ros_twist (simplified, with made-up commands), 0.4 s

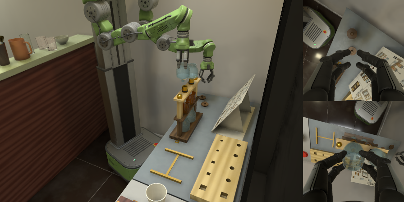R 546 -5 420, 0 0 -100, -53 85 0, 27, tips 19 -22 146, 18 21 146, -18 25 146, -18 -28 146. L 452 379 155, 0 0 -100, 70 72 0, 14, tips 18 15 147, 18 -15 147, -18 -15 146, -18 15 146. Base. Camera 1270 -898 878, -64 57 -51, 69 72 -6

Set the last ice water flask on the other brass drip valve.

right_twist: {linear: {x: 0.020, y: 0.005, z: -0.030}, angular: {x: 0.00, y: 0.00, z: 0.02}}
right_gripper: {position: 0.012}
right_thumb: {thumb_x: 0.000, thumb_y: 0.000, thumb_z: 0.000}
right_index: {index_x: 0.000, index_y: 0.000, index_z: 0.000}
right_middle: {middle_x: 0.000, middle_y: 0.000, middle_z: 0.000}
right_ring: {ring_x: 0.000, ring_y: 0.000, ring_z: 0.000}
left_twist: {linear: {x: 0.000, y: 0.000, z: 0.000}, angular: {x: 0.00, y: 0.00, z: 0.00}}
left_gripper: {position: 0.014}
left_thumb: {thumb_x: 0.000, thumb_y: 0.000, thumb_z: 0.000}
left_index: {index_x: 0.000, index_y: 0.000, index_z: 0.000}
left_middle: {middle_x: 0.000, middle_y: 0.000, middle_z: 0.000}
left_ring: {ring_x: 0.000, ring_y: 0.000, ring_z: 0.000}
cmd_vel: {linear: {x: 0.000, y: 0.000}, angular: {z: 0.000}}
